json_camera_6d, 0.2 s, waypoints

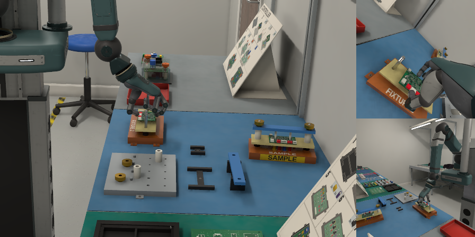R -93 -4 1751, -5 93 36, 100 5 2, 28, tips 15 17 108, 16 77 109, 7 45 63. Base. Camera 679, 4 -93 -36
{"arm": {"position": [-0.093, -0.004, 1.751], "rotation": [-0.001, -0.357, 0.934, 0.999, 0.045, 0.019], "gripper": 0.028, "thumb": [0.015, 0.017, 0.108], "index": [0.016, 0.077, 0.109], "middle": [0.007, 0.045, 0.063]}, "base": [0.000, 0.000, 0.000]}

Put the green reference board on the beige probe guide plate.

{"arm": {"position": [-0.093, 0.004, 1.754], "rotation": [-0.003, -0.357, 0.934, 0.999, 0.045, 0.020], "gripper": 0.014, "thumb": [0.015, 0.024, 0.107], "index": [0.017, 0.069, 0.107], "middle": [0.007, 0.045, 0.063]}, "base": [0.000, 0.000, 0.000]}
